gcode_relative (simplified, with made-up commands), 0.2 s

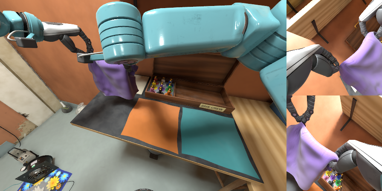R 532 29 250, 40 4 -92, 91 -14 39, 0, tips 16 41 122, 21 55 125, 4 57 124. L 589 195 288, 37 -25 -90, -73 52 -44, 0, tips 15 -43 122, 21 -55 125, 5 -53 123. Base. Head -3 43. Camera 185 -4 426, 73 -4 -68, -5 -100 0

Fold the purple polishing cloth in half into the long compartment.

T1 G91 G1 X-2.6 Y-4.4 Z7.7 A-1.8 B-1.6 C-2.2 S0.2
T2 G91 G1 X0.7 Y-1.7 Z-5.6 A-0.3 B-0.4 C2.8 S0.2
